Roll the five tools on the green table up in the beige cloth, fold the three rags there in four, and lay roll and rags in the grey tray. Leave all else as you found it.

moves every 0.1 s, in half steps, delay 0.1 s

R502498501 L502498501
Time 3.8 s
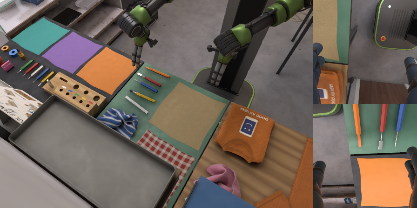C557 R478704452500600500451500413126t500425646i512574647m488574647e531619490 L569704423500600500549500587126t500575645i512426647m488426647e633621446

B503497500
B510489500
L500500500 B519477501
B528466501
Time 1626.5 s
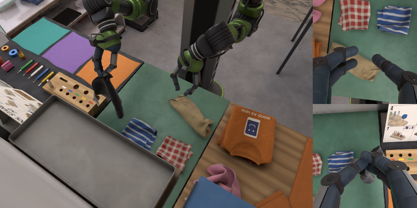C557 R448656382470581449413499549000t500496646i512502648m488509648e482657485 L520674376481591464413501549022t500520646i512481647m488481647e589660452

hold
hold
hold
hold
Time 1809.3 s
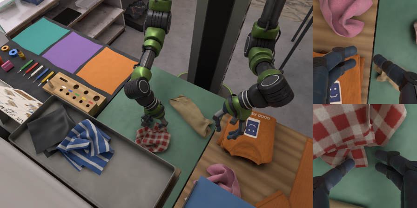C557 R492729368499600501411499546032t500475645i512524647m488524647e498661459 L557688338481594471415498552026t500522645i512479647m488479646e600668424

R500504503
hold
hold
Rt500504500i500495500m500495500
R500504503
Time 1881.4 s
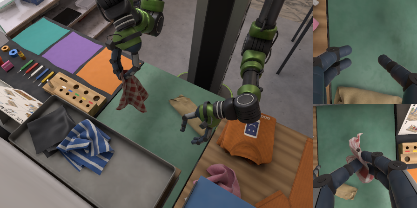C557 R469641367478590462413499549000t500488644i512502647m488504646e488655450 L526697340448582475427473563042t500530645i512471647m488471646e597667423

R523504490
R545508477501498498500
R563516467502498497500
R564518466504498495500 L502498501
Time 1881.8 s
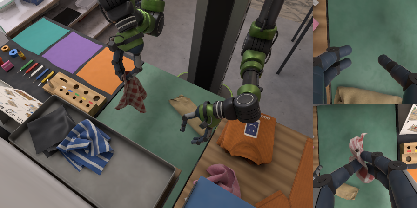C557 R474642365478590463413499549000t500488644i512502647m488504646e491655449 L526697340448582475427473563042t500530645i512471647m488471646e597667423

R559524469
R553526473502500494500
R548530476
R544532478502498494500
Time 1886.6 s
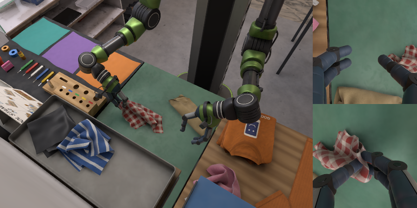C557 R453719388532590470420542543000t500488644i512502647m488504646e482663472 L526697340448582475427473563042t500530645i512471647m488471646e597667423

R467526527502502491500
R468526526502502491500
R469524524502504491500
R470522523502504491500
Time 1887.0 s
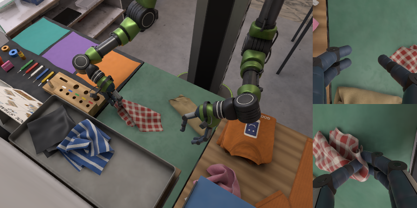C557 R447724392536588469423547544000t500488644i512502647m488503646e477661471 L526697340448582475427473563042t500530645i512471647m488471646e597667423

R478512516
hold
hold
hold
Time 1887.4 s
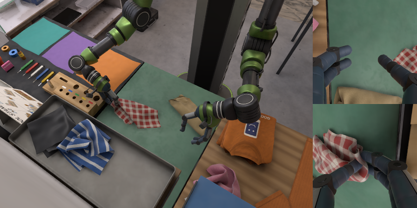C557 R443726394539587469426549545000t500488644i512502647m488503646e474659470 L526697340448582475427473563042t500530645i512471647m488471646e597667423

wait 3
R503498500498500499500t500511495i500491495m500493496
R506498499t500499499i500506499m500506499
R506496499t500486501i500522500m500520501
R506496499t500481502i500524500m500524501
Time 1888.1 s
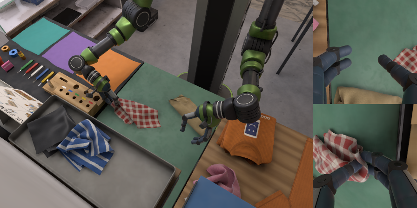C557 R444726394539587469426550545000t500488644i512504646m488506646e474659470 L526697340448582475427473563042t500530645i512471647m488471646e597667423

R506494499t500482502i500523501m500521501
R506496499t500491501i500513500
R506496499t500497500i500512500m500505500
R503496500500500500500i500510500m500501500
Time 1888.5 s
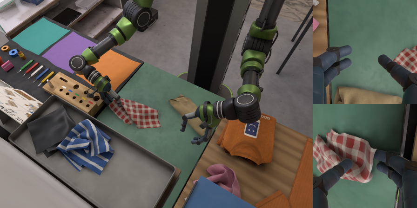C557 R445726394539587469426549545039t500470646i512524646m488529647e475660470 L526697340448582475427473563042t500530645i512471647m488471646e597667423

Ri500510500
hold
Ri500507500
hold
Ri500507501
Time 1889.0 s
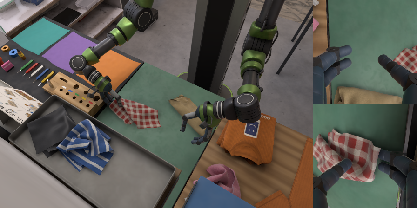C557 R445725393539587469425549545042t500470646i512529646m488529647e475660470 L526697340448582475427473563042t500530645i512471647m488471646e597667423

R496498505 L498500503501498498500
R489486512 L486502515502492494500
R480472520 L474506528505486486500
R476462522 L464510538506482482500
R477460520i500505500 L463510539507478480500
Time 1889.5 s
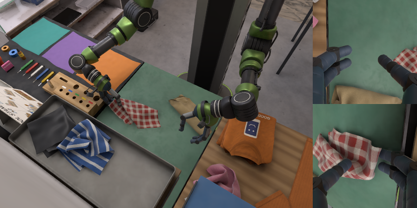C557 R443723395539587469425549545043t500470646i512530647m488529647e475660471 L523698342453585474423476559042t500530645i512471647m488471646e596668426

R485462514 L464512538507478480500
R491464508500500500500i500499500 L466512535509478482500
R500466500501500508500i500496500 L469512534509480484500
R508468493501498518500i500495500 L471512531508482489500
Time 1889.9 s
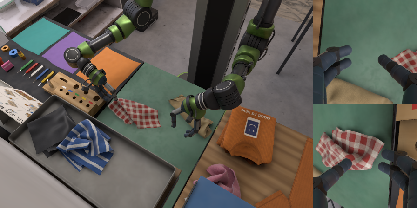C557 R441716397539587469425549545045t500470646i512534647m488529647e475661472 L517701349468591473413483547042t500530645i512471647m488471646e595668428

R516470485502498524500 L473512529509484492500
R521470478501498526500 L474510528508484493500
R527472475501498526500 L474510528508484493500
R527476471499498527500 L477512527508484493500
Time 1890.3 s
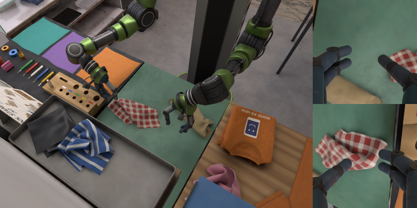C557 R443712394527592470419538545043t500470646i512530647m488529647e481663474 L512703354475594475408486537042t500530645i512471647m488471646e593668429

R530482467499498527500 L475514526509486494500
R531486466501498526500 L477514527509484494500
R531492466502500524500 L475514526509484492500
R529494465502502524500 L477516527509484492500
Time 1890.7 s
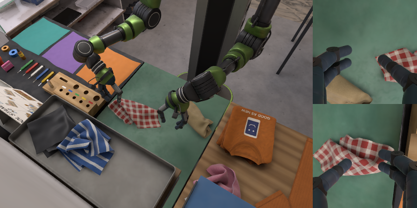C557 R447709388512595471413524544042t500470646i512530647m488529647e486664474 L508705358482596478405488527042t500530645i512471647m488471646e592668429

R528496463503504522500 L476516525509484492500
R529498462503506522500 L476516525509484492500
R530498457501506521500 L476516525509484492500
R530500457501506521500 L477516523508484493500
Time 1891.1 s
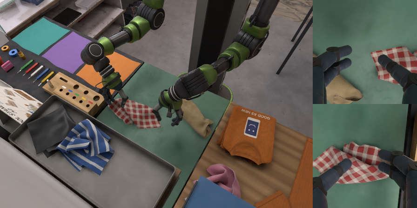C557 R451708382498596473412511546042t500470646i512530647m488529647e490665473 L504709362489598482402492517042t500530645i512471647m488471646e589667428

R521498469 L484512518
hold
hold
L502498501500500500500
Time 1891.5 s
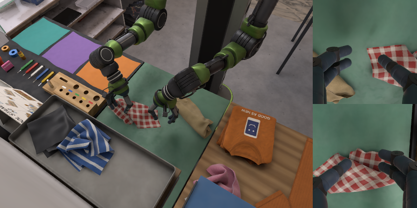C557 R455708377490596474412504548042t500470646i512530647m488529647e492665472 L501711365492598484401494511042t500530645i512471647m488471646e587667428

hold
R500498503 L500500503i500501500
R496496505 L490508507503496500500t500496499i500504499m500503500
R492496507 L477514510507492498500t500498500i500502500m500502500
R487494510 L469520514508490496500t500494499i500504499m500504500
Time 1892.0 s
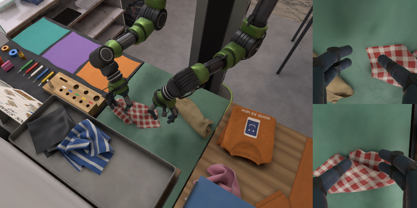C557 R454708377491596474412505548042t500470646i512530647m488529647e492665472 L499712366493599486401495509038t500528645i512473646m488473646e586667428

R485492514497498500500 L468520513508490496500t500500501i500499500m500501500
R484492515 L469522514507490498500i500499500
R485492516 L473522512507490498500
R484490518498500499500 L477522510507490498500t500501500
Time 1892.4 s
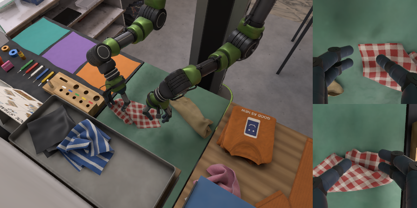C557 R451707379491596472412505547042t500470646i512530647m488529647e491665473 L494716368496599490400497503037t500528646i512473646m488474646e582665426

R483488520 L483522510507492498500
R481488521497500500500 L485520506507492498500
R480488523497500500500 L488522506507494498500
R478486526496500499500 L489520504
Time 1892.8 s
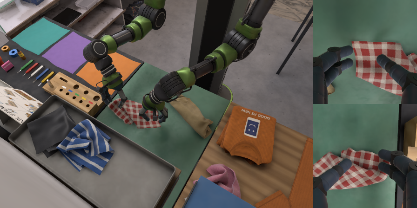C557 R448705383491595471412506547042t500470646i512530647m488529647e490665475 L491720369499600495400499498037t500528646i512473646m488474646e579664424

R477484530 L489520504504496498500
R476484535496498499500 L492520504504496498500
R476484535 L495522504505496496500
R476484535496498499500 L498520503506496499500
